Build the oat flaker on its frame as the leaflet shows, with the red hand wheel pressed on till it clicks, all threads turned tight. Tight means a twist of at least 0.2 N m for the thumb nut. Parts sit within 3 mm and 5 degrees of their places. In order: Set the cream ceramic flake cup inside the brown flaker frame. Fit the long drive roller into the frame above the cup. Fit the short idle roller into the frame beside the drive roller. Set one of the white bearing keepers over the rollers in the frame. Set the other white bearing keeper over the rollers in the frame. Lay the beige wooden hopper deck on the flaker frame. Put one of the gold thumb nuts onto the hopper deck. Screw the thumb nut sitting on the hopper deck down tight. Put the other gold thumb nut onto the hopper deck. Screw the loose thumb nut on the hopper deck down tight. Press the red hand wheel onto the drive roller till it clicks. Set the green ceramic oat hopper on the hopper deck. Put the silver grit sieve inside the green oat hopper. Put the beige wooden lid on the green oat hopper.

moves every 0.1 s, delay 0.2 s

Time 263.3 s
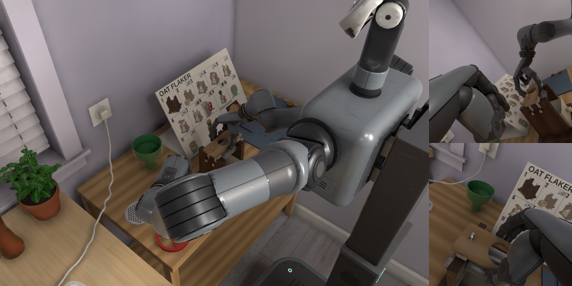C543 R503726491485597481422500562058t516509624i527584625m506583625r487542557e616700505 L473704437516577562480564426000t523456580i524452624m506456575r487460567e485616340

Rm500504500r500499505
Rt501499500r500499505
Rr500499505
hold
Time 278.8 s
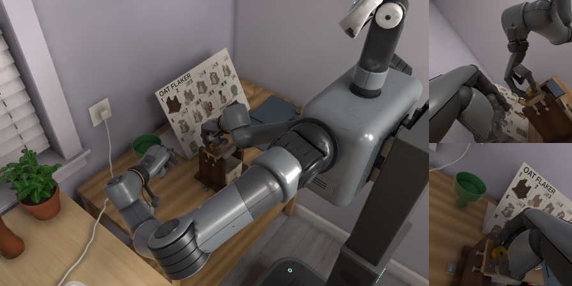C543 R494720479501600500444501583024t516525624i525564624m506568625r486543556e586702491 L462707450533575558463567435000t523456580i524452624m506456575r487460567e478651343

Ri500503500r500497506
Ri500503500r500497506
Rr500499505
R501500500500488500500r500500504
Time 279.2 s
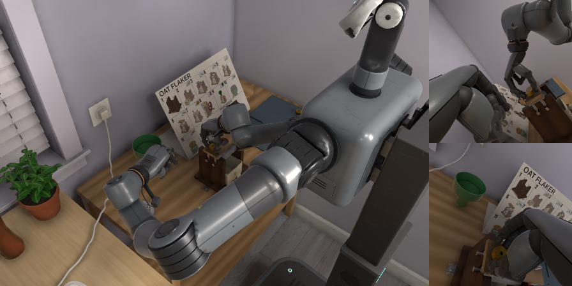C543 R494720479501600500444501583030t516523624i526569624m506570625r487541561e586702491 L462707450533575558463567435000t523456580i524452624m506456575r487460567e478651343

R502501500500466500500t500499500r500500503
R503501501500450500500r500500502e531489542
R503500502499445500500
R503499502499445500500
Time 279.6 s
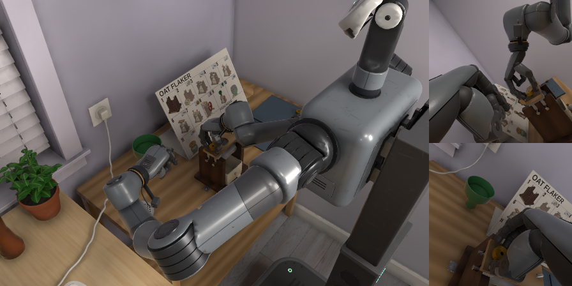C543 R494721479502600500420501560031t516523623i526570624m506570625r487540566e594700501 L462707449533574558463567435000t523456580i524452624m506456575r487460567e478651343

R502499501499445501500
R501500500499445501500
R500499501499445500500
R500499502499445500500
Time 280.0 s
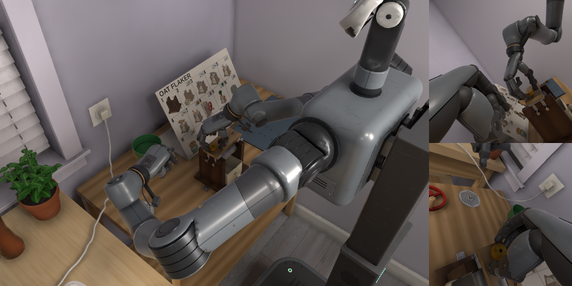C543 R495721480501600501402501482031t516523623i526570624m506570625r487540567e600689518 L462707450533575558463567435000t523456580i524452624m506456575r487460567e478651343

R500498502499446500500e472471515
R499498501499446500500
R499498500499445500500
R499498500499444499500
